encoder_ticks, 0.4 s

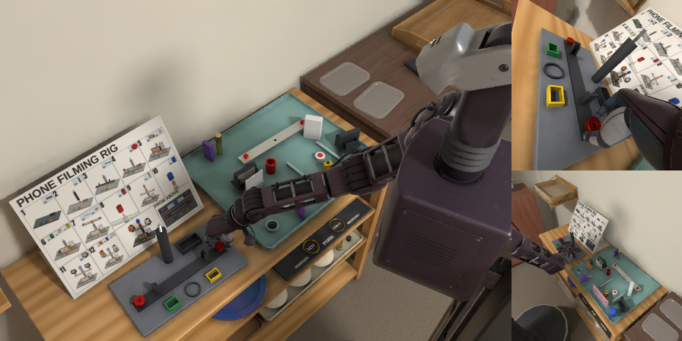R joints 25 16 -48 64 20 -37 17, 511 -57 37, 0 1 -100, 93 38 0, 13, tips 14 21 105, 12 56 106, 6 37 59, -8 34 53, -18 34 47. Torso joints 833. Base. Camera 80 535 1184, 31 -57 -76, -88 -47 -1
2330,2226,1506,2772,2271,1632,2243,13,14,21,105,12,56,106,6,37,59,-8,34,53,-18,34,47,833,0,0,2048

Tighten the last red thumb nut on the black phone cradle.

2330,2226,1506,2773,2271,1631,2243,15,1,22,104,24,57,105,6,37,58,-8,34,53,-18,34,47,833,0,0,2048
